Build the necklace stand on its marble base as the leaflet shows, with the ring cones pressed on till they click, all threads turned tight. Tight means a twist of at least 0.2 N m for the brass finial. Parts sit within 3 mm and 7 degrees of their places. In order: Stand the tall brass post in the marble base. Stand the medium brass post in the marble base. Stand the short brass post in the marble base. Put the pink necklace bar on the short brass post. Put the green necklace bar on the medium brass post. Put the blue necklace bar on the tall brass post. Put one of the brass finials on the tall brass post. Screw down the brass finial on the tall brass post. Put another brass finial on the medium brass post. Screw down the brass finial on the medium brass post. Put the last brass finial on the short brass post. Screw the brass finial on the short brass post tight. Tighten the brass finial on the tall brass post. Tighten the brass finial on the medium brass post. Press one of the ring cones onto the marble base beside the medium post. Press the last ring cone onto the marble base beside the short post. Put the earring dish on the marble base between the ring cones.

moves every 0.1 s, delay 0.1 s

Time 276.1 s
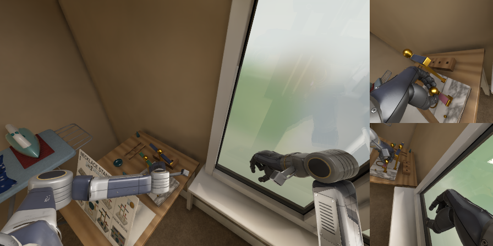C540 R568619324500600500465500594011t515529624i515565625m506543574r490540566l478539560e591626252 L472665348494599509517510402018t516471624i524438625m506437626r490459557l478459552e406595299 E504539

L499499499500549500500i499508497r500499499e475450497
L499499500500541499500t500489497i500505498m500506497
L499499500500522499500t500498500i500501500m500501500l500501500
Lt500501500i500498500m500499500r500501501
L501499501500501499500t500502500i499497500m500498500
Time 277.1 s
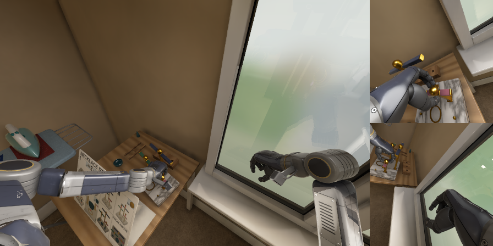C540 R568619324500600500465500594011t515529624i515565625m506543574r490540566l478539560e592626252 L472665348499599511477510403030t516476625i523431625m507430626r490459558l478459552e397585296 E504539

L501500501500450501500e546541513
L501500500500450501500
L501500499500451501500r500500502l500500502e552528511
L500500498500451501500
L500499499500451501500l501500501e549514510
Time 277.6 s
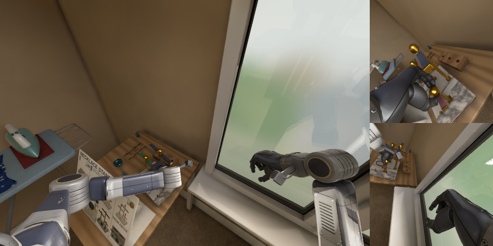C540 R568619324500600500465500594011t515529624i515565625m506543574r490540566l478539560e591626252 L472665348491599506563510423030t515476625i524431625m507431625r490460565l478461559e420606301 E504539

L500500498500459501500t500493500i500505500m500505500
L500500499500478500500
Lt500494500i500505500m500505500
L499499499500500500500t500499500i500505500m499500500
Lt500495498i500502499m500502499
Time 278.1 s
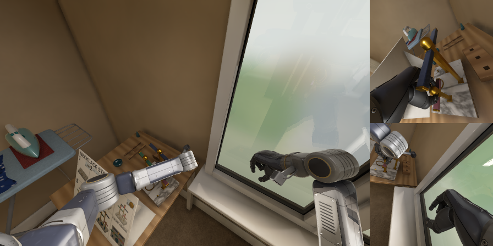C540 R568619324500600500465500594011t515529624i515565625m506543574r490540566l478539560e591626252 L472665348489599500595510469021t515471625i524435626m507435626r490460566l479461560e435610303 E504539

Lt501488496i499504498m500505498r500500498l500500498
Lt502482495i499506498m500507498r500500497
Lt502484495i499507498m499507497l500500497
L499499499i499508498r500500497
L499499499500501500500m500508497r500500497l501499498
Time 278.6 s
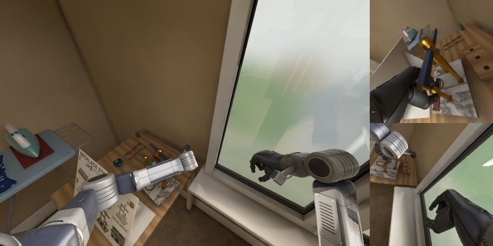C540 R568619324500600500465500594011t515529624i515565625m506543574r490540566l478539560e591626252 L472665348489599500594511469018t515468624i524435625m506436625r491460563l479460557e435610303 E504539

L499499499500516500500r500500497l501499498e486497499
L499499499501536500500t501485495i498509497r500500497l500499498
L498499498501546499500t500484495l500500498e455488492
L498499498500548499500r499499497l500500498
L498499499500548500500l500500498e451475490
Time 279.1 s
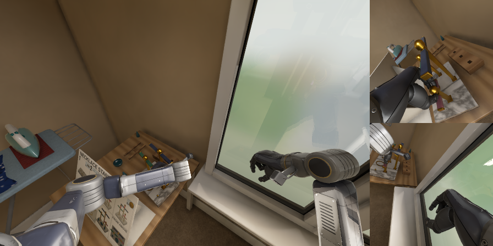C540 R568619324500600500465500594011t515529624i515565625m506543574r490540566l478539560e591626252 L472665348490599505572511432018t516469624i524436625m506436625r491460559l479459554e423607301 E504539

L499499499500548500500
L499499498500549500500e455461489
L499499498500549499500r500498499l500499499
L498499499500548499500e469450495
L498499500500547499500t501486496i499507498m500506498
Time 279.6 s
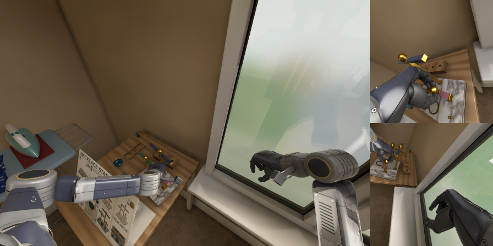C540 R568619324500600500465500594011t515529624i515565625m506543574r490540566l478539560e591626252 L472665348497599511489510401018t515469624i523436625m506436625r490459557l478459552e399590295 E504539

L499498501500532499500t500494498i500503499m500503499r500501500
L500498501500513499500t500501500i500499500m500499500l500501501
Lt500502500i500498500m500498500
L501498500501499500500t500503500i500497500m500497500
L501499500501483500500t500503500i500497500m500497500e502519497
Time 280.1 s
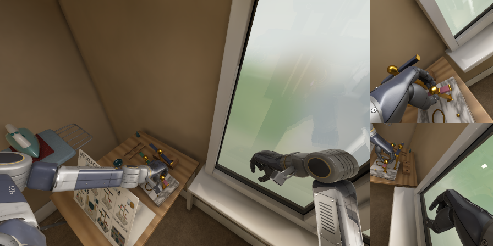C540 R568619324500600500465500594011t515529624i515565625m506543574r490540566l478539560e591626252 L472665348503599510445510417022t516471624i524434625m506435625r490459556l478459552e394574296 E504539

L501500500500463500500i500498500
L501499501500453500500t500502500i499500500r500501502l501500501e522552500
L501499500500451500500r500502503l501502503
L501500500500450500500i500500501r500501506l501501505e542544511
L501500500500450501500i501500500r500500504
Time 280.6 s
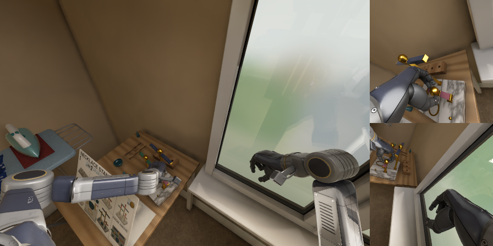C540 R568619324500600500465500594011t515529624i515565625m506543574r490540566l478539560e592626252 L472665348497599510504511401027t515474624i523432625m506432625r490460558l478460553e402594296 E504539

L501500500500451501500t500501500r500500502l500500503e552531513
L500500499500451501500r500500502
L500500499500451501500i500499500r500500502l500500502e552516511
L500501498499452501500t500498500i500502500m500502500r500499503
L500500499500468501500t500495500i500505500m500505500
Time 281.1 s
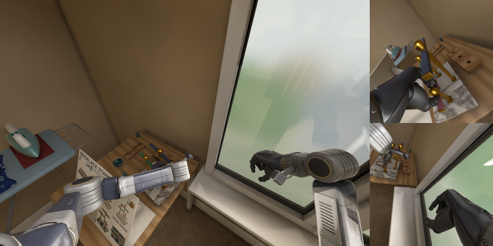C540 R568619324500600500465500594011t515529624i515565625m506543574r490540566l478539560e591626252 L472665349490599503582510444028t515475624i524432625m506432625r490460564l478461558e428609301 E504539

L500500499500488500500
L499499499t500496500i500505500m500505500r500500501
Lt500501500i500505500m500501500
Lt500495499i499502499m500502499
Lt501488497i499503499m500504498r500500497l501500498
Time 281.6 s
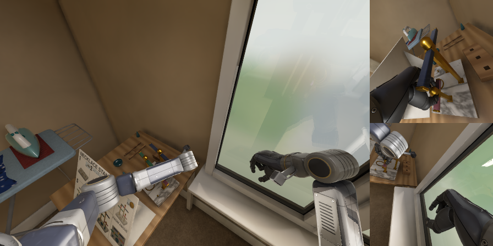C540 R568619324500600500465500594011t515529624i515565625m506543574r490540566l478539560e591626252 L472665348489599500595511469021t515473625i524437626m506436626r490460566l478461559e436611302 E504539

Lt501485496i499504498m500505498
Lt501488497r500500497l501500497
Lt501488497i499506498m499506498r500500497
L499499499500507500500r500500497l500500498
L499499499500526500500t501487497m500507498r500500497l500500498e476495497
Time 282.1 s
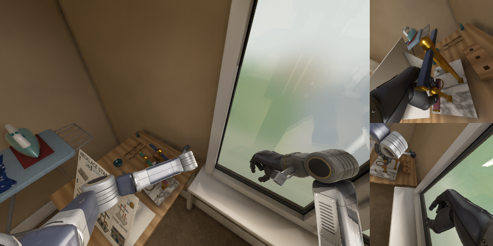C540 R568619324500600500465500594011t515529624i515565625m506543574r490540566l478539560e591626252 L472665348489599500594511469019t515470624i524437625m506437625r490460562l479461556e436611302 E504539

L499499499501542500500
L499499498501548500500t500487496i499507498r500499497l500499498e452486491
L499499498500549500500t499485495i499508498m500507497l500499498
L498499498500548500500t499484495i498509498m499508497r500499498l500499498e450472489
L499499498500548500500r499499498l500499498
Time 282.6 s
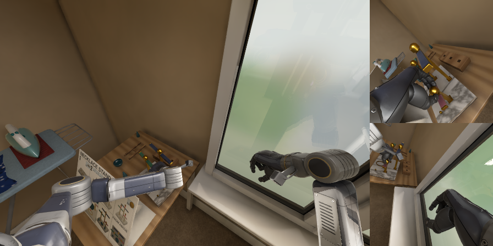C540 R568619324500600500465500594011t515529624i515565625m506543574r490540566l478539560e591626252 L472665349491599508551511414018t516470624i524437625m506437625r490459558l479460553e416605299 E504539

L499499498500548500500m500508496e456459490
L499499499500548499500
L499499500500548499500r500498499e474446500
L499498500500541499500t500490497i499505498m500505498r500499500
L499498500500523499500t500498500i500501500m500501500r500501500
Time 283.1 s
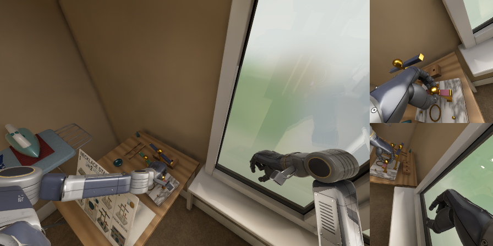C540 R568619324500600500465500594011t515529624i515565625m506543574r490540566l478539560e592626252 L472665348500599512464511408018t516470624i524437626m506437625r490458556l478459551e395582295 E504539

Lt500501500i500499500m500499500
Lt500502500i500498500m500498500
L500499500500492500500t499503500i500496500m500496500
L501500501500473500500t500503500i500496500m500496500
L501500500500457500500t500502500i500497500r500500501l500500501e516550496
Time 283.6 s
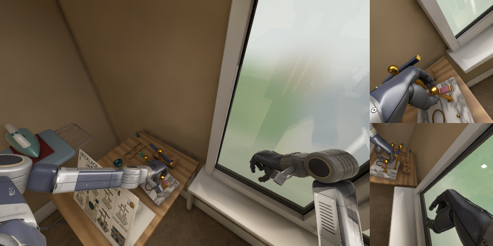C540 R568619324500600500465500594011t515529624i515565625m506543574r490540566l478539560e591626252 L472665348502599511449511415024t516473625i524434626m506434625r490459556l478459551e394577295 E504539

L501499500500452500500t499501500r500501504l500500503
L501498501500451501500t499501500r500501503l500501503e539547509
L501500500500450501500r500501506l501502505
L501500499500450501500l500501503e551534513
L500500499500450501500r500501503l500500503
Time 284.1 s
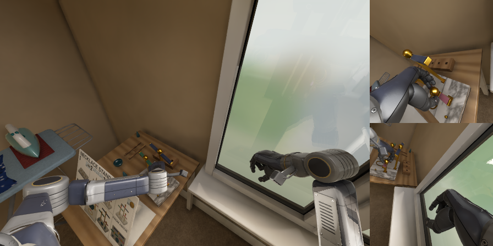C540 R568619324500600500465500594011t515529624i515565625m506543574r490540566l478539560e591626252 L472665349494599509531510406029t515475625i524431626m506431625r490460561l478460555e409602296 E504539

L500500499500451501500r500500502l500500502e553518512
L500500499500451501500r500500502
L500500499500459501500t500494500i500506500m500505500r500499502l501501502
L501500498500478500500
L500499499t500495500i500506500m500505500
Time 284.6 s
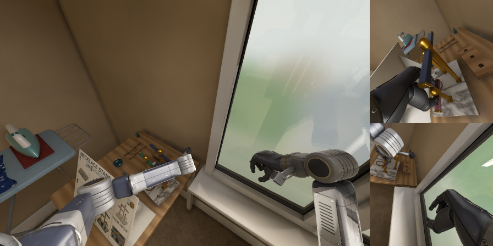C540 R568619324500600500465500594011t515529624i515565625m506543574r490540566l478539560e591626252 L472665348489599500593511464026t515474625i524433626m506433625r490460565l478461559e435612301 E504539

Lt500500499i500501500m500505500
Lt500496499i499503499m500502499
Lt501489497i499506498m500503498r500500498l500500499
Lt501485496i499507498m500504498r500500497l501500497
L499499499500508500500r500500497e493497502
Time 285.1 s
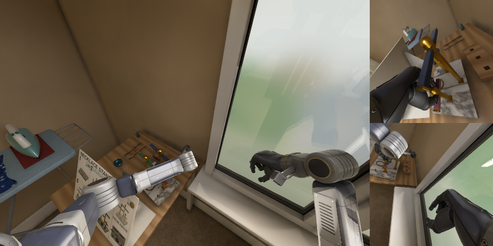C540 R568619324500600500465500594011t515529624i515565625m506543574r490540566l478539560e591626252 L472665348489599500595511469020t515472624i524437626m506437625r490460565l479461559e436612301 E504539

L499499499500526500500m500505498r500500497l501499497
L499499499500542500500i499507498r500500497e461493492
L499499498501548500500r500500497l500500498
L499499498501548499500t501486496i499508498m500506498r500500497l500500498e450481489
L499499499500548499500t501484495i499509497l500500498
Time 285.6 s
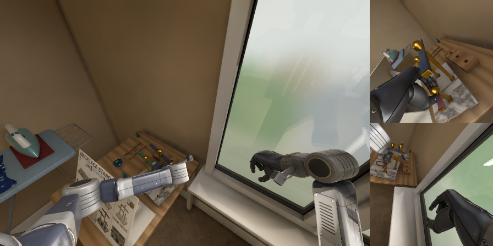C540 R568619324500600500465500594011t515529624i515565625m506543574r490540566l478539560e591626252 L472665348490599506565511425018t515470624i524437626m506437625r490460561l479460555e421609298 E504539

L499499499500549500500t501483495i498510497m500507497r500499497l500499498e451465489
L500499498500549500500l500499498
L499499498500548500500i498509497e463452494
L499499499500548499500r499499499l500499499
L499498500500541499500t501490497i499506498m500504498r500499500
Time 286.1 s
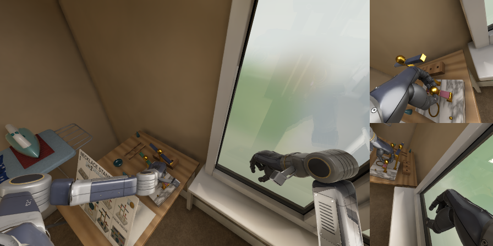C540 R568619324500600500465500594011t515529624i515565625m506543574r490540566l478539560e591626252 L472666348498599511481511402018t515470624i524437626m507438625r490459557l479459552e397590293 E504539

L499498501500522499500t500498500i500501500m500501500r500500501l500500501
L501498501500507499500t500501500i500499500m500499500l500501501
Lt499502500i500498500m500497500r500501500
L501499499500492500500t499503500i500496500m500496500e502508500
L501499500500473500500t500503500
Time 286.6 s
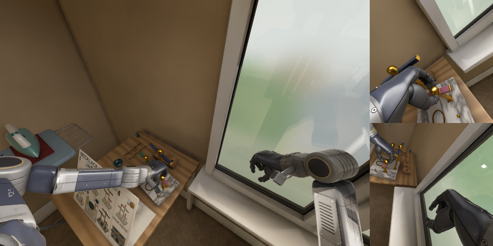C540 R568619324500600500465500594011t515529624i515565625m506543574r490540566l478539560e591626252 L472665348503599511445510417021t516472625i524436626m507436625r490459558l478459552e393577295 E504539

L501499500500457500500t500501500m500498500e516553493
L500499500500451500500t500501500i500498500m500498500r500500502l501501502e529554500
L501500500501451500500r500499505l501501504
L501500500500450501500r500500505l500501503e548542511
L500500500500450501500l500500502
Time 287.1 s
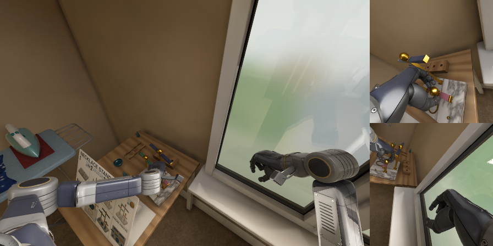C540 R568619324500600500465500594011t515529624i515565625m506543574r490540566l478539560e592626252 L472665349496599510513511401028t515475624i524431626m507432625r490459560l479461554e404600293 E504539

L500500499500450501500r500500502l500500502e554525514
L500501498500450501500r500500502
L500500499500451501500l500500502e551510513
L500500498499459501500t500495500i500507500m500505500r500500503l501500502
L500499499500478500500
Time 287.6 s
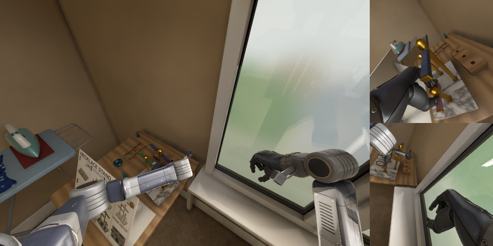C540 R568619324500600500465500594011t515529624i515565625m506543574r490540566l478539560e591626252 L472665348489599502587511452029t515475624i524431626m507431625r490459564l478461558e431612300 E504539

Lt500495500i500507499m500505500
Lt500500499i500502499m500502500
Lt500494498i499504499m500502499r500500499
Lt501486496i499507498m499504498r500500497l500500498
Lt502481495i498509497m499507497
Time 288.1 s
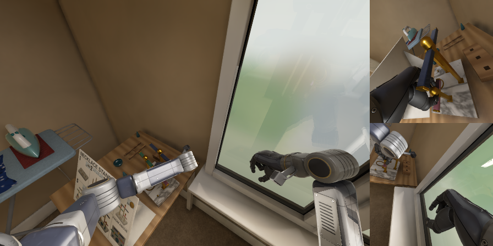C540 R568619324500600500465500594011t515529624i515565625m506543574r490540566l478539560e591626252 L472665348489599500595510469021t515473624i524437626m507436625r491459566l479461559e436613301 E504539

Li498509497r499500497l501500497e499494505
Lr499500497e496485513
Lt501488497i499508498m500505498r500500497l501500498e495476519
Lt501489497i499507498r500500497l500500498e497472520
Ll500500498e499470520
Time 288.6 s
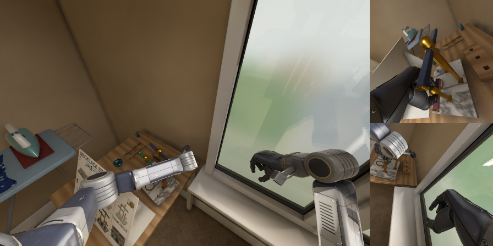C540 R568619324500600500465500594011t515529624i515565625m506543574r490540566l478539560e591626252 L472665348489599500595511469019t515470624i524437625m506436625r490460562l479461556e435607305 E504539

Lr500499497l500500498e502469520
Le504468518
L500499499r500499498l500499498e507468516
Le509467515
Lr500499498e511469513
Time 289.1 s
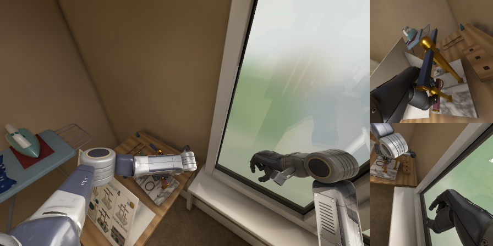C540 R568619324500600500465500594011t515529624i515565625m506543574r490540566l478539560e591626252 L472666348489599500595511469019t515471624i524437626m506436625r490459558l479460552e435590315 E504539

Le509480508
L499499499r499499499l500499499
hold
hold
L499499499500520500500
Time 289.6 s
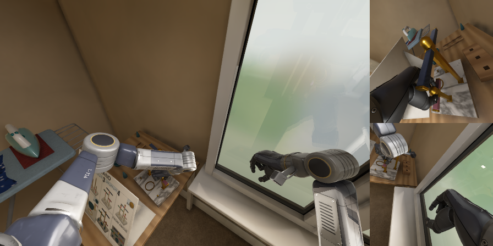C540 R568619324500600500465500594011t515529624i515565625m506543574r490540566l478539560e591626252 L472665348489599500595510469019t515471624i524437626m506436625r490458556l478459551e438581319 E504539

L499499499500541500500e481481501
L499499498500548500500
L498500498500548500500t501487496i499508498r500499500
L498500498500548500500t501485496i499509498m500506498e459490488
L499499498500548500500t501484495i499509497e446500478
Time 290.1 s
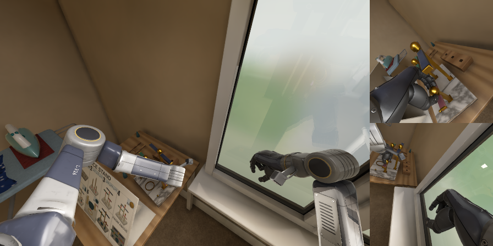C540 R568619324500600500465500594011t515529624i515565625m506543574r490540566l478539560e591626252 L472665348491599507556510418019t515471624i524437626m506437625r490457556l478459551e428573318 E504539

L499499499500549499500t501484495i498510497m500507497e441507468
L499499499501549499500e448501467
L499499499501548499500
L499499500501545499500t500488497i499507498m500505498
L499499500501529499500t500496499i500503499m500502499
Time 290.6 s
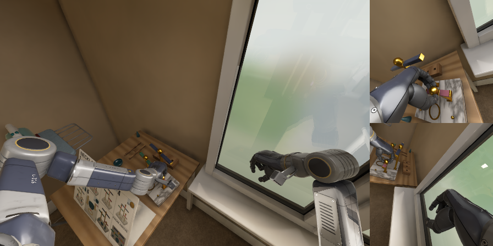C540 R568619324500600500465500594011t515529624i515565625m506543574r490540566l478539560e592626252 L472665348498599511477510403018t515470624i524437626m506437625r490457556l478459551e402570305 E504539

L500499500500511499500t500501500i500499500m500499500
Lt500502500i500498500m500498500
L500499500500496500500t500503500i500497500m500497500
L501499500500479500500t500503500i500497500m500497500e507512505
L501499500500461500500i500497500e515526509
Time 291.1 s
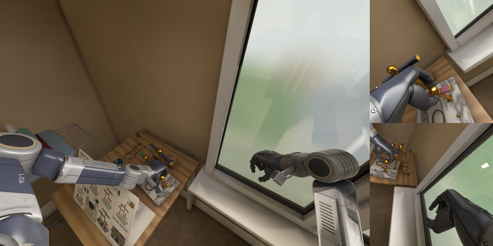C540 R568619324500600500465500594011t515529624i515565625m506543574r490540566l478539560e591626252 L472665348503599511446510417023t515473624i524435626m506435625r490457556l478459551e399566303 E504539

L501499500500452500500t500501500i500497500r500500503l501502503e522536511
L501500499500450500500m500499500r500502506l501502505e529540512
L500500499500450501500r500504505l500501504
L500500499500451501500r500502505l500500502e540538511
L500500499500451501500r500500504l500500502
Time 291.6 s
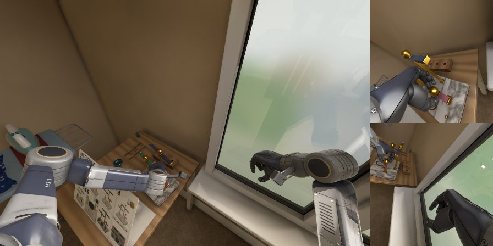C540 R568619324500600500465500594011t515529624i515565625m506543574r490540566l478539560e591626252 L472665348495599510517510402029t515475624i524431626m506432625r490458560l479461555e411584308 E504539

L500500500500450501500e543529506
L500500499500450501500r500500502l501500502
L500500499500454501500t500496500i499506499m500503500l501500503e538516503
L500500498500472500500i499507499m500504500
L499499499500491500500t500496500
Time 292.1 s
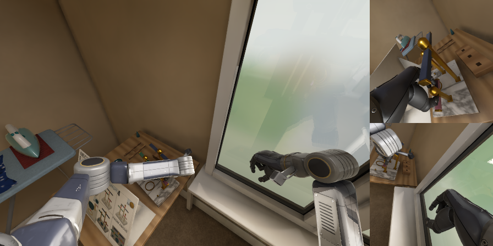C540 R568619324500600500465500594011t515529624i515565625m506543574r490540566l478539560e591626252 L472665348489599501592511462027t515474624i524432626m506432625r490460566l479461558e432598311 E504539

Lt500496500i500499500m500504500
Lt500501500i500499500m500504500
L500500500t500499500m500499500
L500500500t500493498i500504499m500502499r500500499l500500499
Lt501487497i499506499m500504499r500500497l500500497
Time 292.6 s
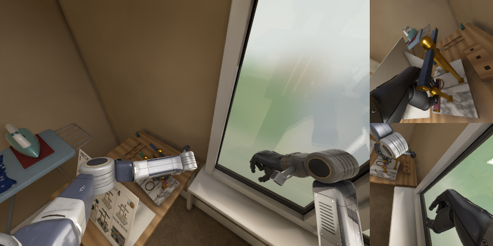C540 R568619324500600500465500594011t515529624i515565625m506543574r490540566l478539560e591626252 L472665348489599500595511469022t515473625i524435625m506436625r490460566l479461560e434599311 E504539

Lt501490497m500504498l501500497
L499499499500503500500t501489497i499506499m500505498r500500497
L499499499500520500500r500500497l501499498
L499499499500539500500l500500498e469486498
L498499498501547499500r500500497l500500498
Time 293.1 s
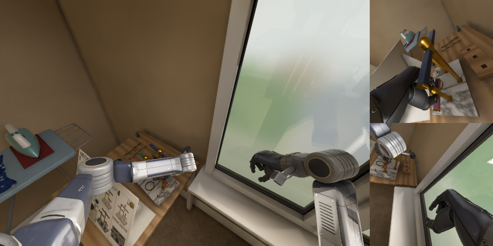C540 R568619324500600500465500594011t515529624i515565625m506543574r490540566l478539560e591626252 L472665348488599501590511458019t516470624i524436626m506436625r490460562l479460556e431598310 E504539

L498499498500548499500t500489497i499506498l500500498e459474496
L498499498500548500500t500487497i499507498m500506498r500499497l500499498
L498499499500548500500t500485496l500499498e461464492
L499499499500549500500t500484495i499508497m500507497r500499498l500499498
L499499499500549499500r500499498e469460488
